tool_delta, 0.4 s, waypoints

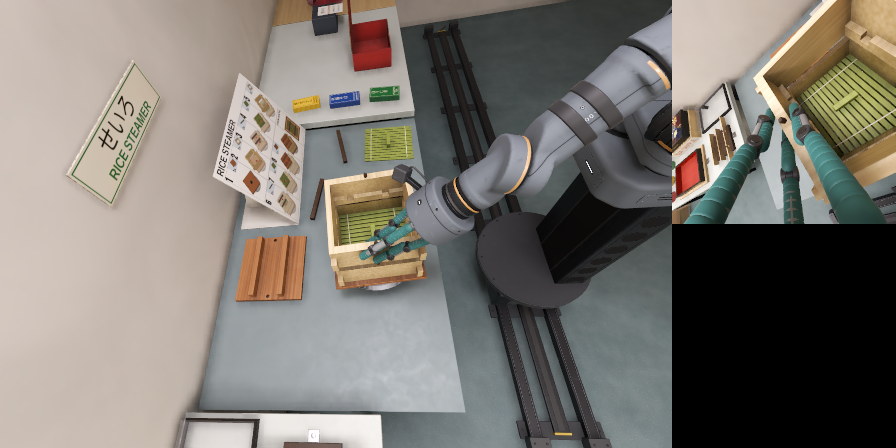R -17 570 272, -70 71 -5, -7 0 100, 26. Base. Camera 813, -13 85 51, 99 16 0

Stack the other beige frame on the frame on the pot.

R493500506498500499474 B500500500
